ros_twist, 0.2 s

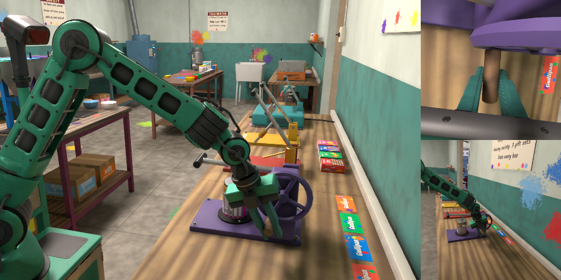R 889 168 87, 37 20 -91, 93 -7 36, 25. Camera 921 -630 587, -23 93 -29, 97 25 0

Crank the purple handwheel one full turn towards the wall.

twist: {linear: {x: -0.105, y: -0.001, z: 0.100}, angular: {x: 0.00, y: 0.00, z: 0.00}}
gripper: {position: 0.023}
